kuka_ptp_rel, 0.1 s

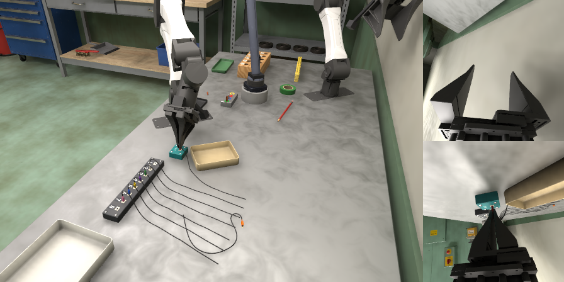R joints -3 -43 158 28 114 29, 257 -362 36, 52 -44 -73, 64 76 0, 3. L joints 9 -38 105 55 87 11, 298 244 297, 82 -18 -54, 10 98 -18, 75. Camera 980 -538 542, -78 29 -56, 34 94 1

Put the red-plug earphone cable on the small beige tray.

R: PTP_REL {A1 0.00, A2 0.00, A3 -0.47, A4 0.56, A5 0.01, A6 0.00}
R: GRIP(0.0)
